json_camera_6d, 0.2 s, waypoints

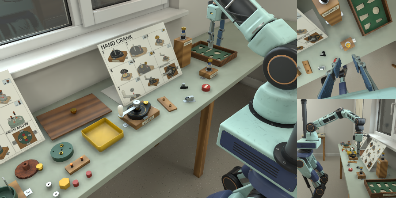R 328 -278 1182, 4 81 59, 85 -34 41, 44. Camera 1418, -3 -81 -58
{"arm": {"position": [0.328, -0.278, 1.182], "rotation": [-0.533, -0.482, 0.696, 0.845, -0.344, 0.409], "gripper": 0.044}}

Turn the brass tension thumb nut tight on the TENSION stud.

{"arm": {"position": [0.329, -0.281, 1.172], "rotation": [-0.535, -0.472, 0.701, 0.844, -0.338, 0.416], "gripper": 0.044}}
